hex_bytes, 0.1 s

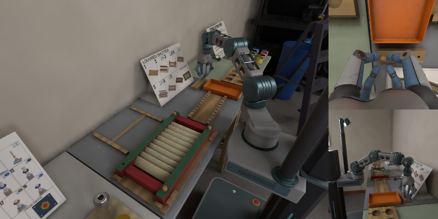R 290 627 1302, 0 100 0, -98 0 -20, 32, tips 0 -25 157, 25 0 157, 0 25 157, -26 0 158. Base. Camera 696, 0 59 81, 100 -1 0

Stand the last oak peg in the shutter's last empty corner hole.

800801827800800800CDC800800800800800800800800800800800800800800800
